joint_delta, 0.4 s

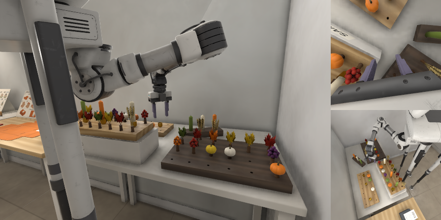R joints 51 107 -92 132 -79 76 10, 586 98 163, 0 1 -100, 93 -36 0, 54. Torso joints 676. Base. Camera 49 -531 382, 65 72 -23, 73 -68 -5

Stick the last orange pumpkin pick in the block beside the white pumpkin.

R679483511508495521333500
